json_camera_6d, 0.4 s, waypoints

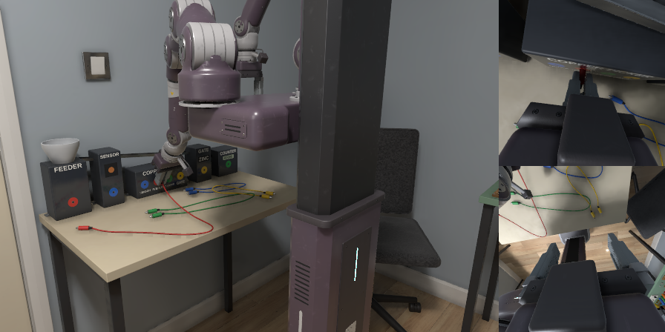R -8 -214 1202, 0 96 26, 71 -19 68, 94. L -316 50 1318, -41 68 61, 71 -18 68, 12. Base. Camera 455, 0 -96 -26
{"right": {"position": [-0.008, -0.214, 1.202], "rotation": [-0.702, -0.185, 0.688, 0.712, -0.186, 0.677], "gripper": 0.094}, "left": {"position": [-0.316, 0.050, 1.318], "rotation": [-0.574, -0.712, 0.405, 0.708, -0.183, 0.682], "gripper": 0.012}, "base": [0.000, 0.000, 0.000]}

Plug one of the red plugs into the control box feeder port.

{"right": {"position": [-0.008, -0.214, 1.203], "rotation": [-0.702, -0.187, 0.688, 0.713, -0.186, 0.676], "gripper": 0.094}, "left": {"position": [-0.316, 0.049, 1.317], "rotation": [-0.577, -0.710, 0.403, 0.704, -0.182, 0.686], "gripper": 0.027}, "base": [-0.001, 0.000, 0.000]}
